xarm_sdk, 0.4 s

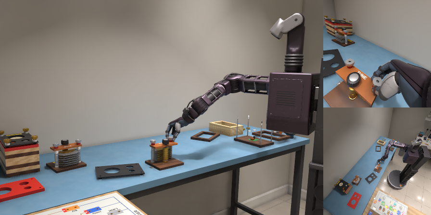R 535 119 108, 4 42 -91, 100 -9 0, 10, tips 7 28 103, 22 48 104, 5 53 104, -8 34 48, -18 33 44. Base. Camera -256 1189 455, 61 -78 -15, -78 -62 1
arm.set_servo_cartesian([535.0, 119.2, 108.1, -180.0, -24.8, 84.6])
arm.set_gripper_position(105)
arm.move_thumb(7.3, 27.7, 102.6)
arm.move_index(21.7, 47.9, 104.5)
arm.move_middle(4.9, 52.6, 104.3)
arm.move_ring(-8.1, 33.7, 48.5)
arm.move_little(-17.9, 33.1, 44.0)
base.move(0.0, 0.0, 0.0)

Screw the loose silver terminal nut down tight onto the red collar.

arm.set_servo_cartesian([537.0, 115.7, 111.3, -179.9, -24.9, 67.2])
arm.set_gripper_position(0)
arm.move_thumb(23.2, 70.8, 69.6)
arm.move_index(14.7, 24.2, 90.0)
arm.move_middle(3.7, 27.5, 88.2)
arm.move_ring(-8.1, 33.8, 48.2)
arm.move_little(-17.9, 34.1, 42.9)
base.move(0.0, -0.1, 0.0)
